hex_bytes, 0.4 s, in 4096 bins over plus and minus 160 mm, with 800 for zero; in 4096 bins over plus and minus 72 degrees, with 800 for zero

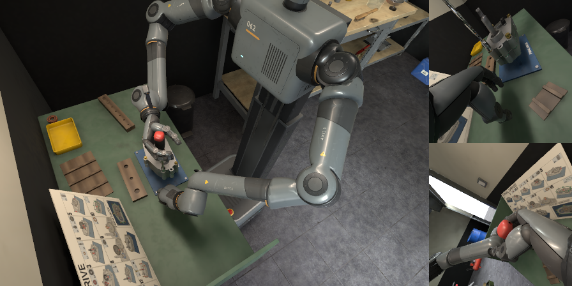R -61 663 435, 86 -2 -52, -49 25 -83, 28, tips 17 24 124, 26 69 124, 6 69 124, -15 70 121. L -59 927 366, 0 100 0, 79 0 -62, 58, tips 16 -9 124, 27 -84 125, 6 -84 125, -13 -40 67. Base. Camera 1807, 8 82 57, 99 -10 0

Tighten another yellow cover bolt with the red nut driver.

7B06F579BB4A700859CE27FF84E8008027D98008007C08018067AE80180080080080080080064E800800800800800800800800800800800800800800800
